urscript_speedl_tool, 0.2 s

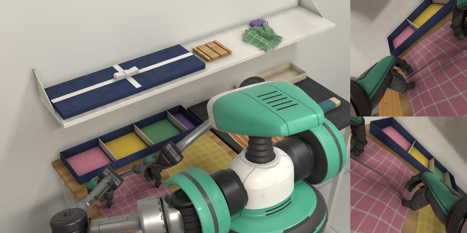R -77 1324 1376, 0 100 0, -53 0 85, 30, tips 14 21 125, 23 66 125, 6 64 125, -10 41 66, -22 39 59. L -237 1324 1279, 1 100 0, 52 0 -85, 26, tips 15 -24 125, 24 -65 126, 6 -64 125, -10 -40 66, -22 -39 59. Base. Camera 2119, 0 60 80, 100 0 0

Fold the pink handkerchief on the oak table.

speedl(in_tool([-0.001, 0.001, 0.002, 0.00, 0.00, 0.00]), a=5) # right
rq_move(205) # right
set_thumb([0.000, 0.010, -0.002]) # right
set_index([0.000, -0.016, 0.000]) # right
set_middle([0.000, -0.016, 0.000]) # right
set_ring([0.000, 0.000, 0.000]) # right
set_little([0.000, 0.000, 0.000]) # right
speedl(in_tool([0.000, 0.000, 0.000, 0.00, 0.00, 0.00]), a=5) # left
rq_move(214) # left
set_thumb([0.000, -0.006, 0.000]) # left
set_index([0.000, 0.015, 0.000]) # left
set_middle([0.000, 0.015, 0.000]) # left
set_ring([0.000, 0.000, 0.000]) # left
set_little([0.000, 0.000, 0.000]) # left
set_base([0.000, 0.000, 0.00])
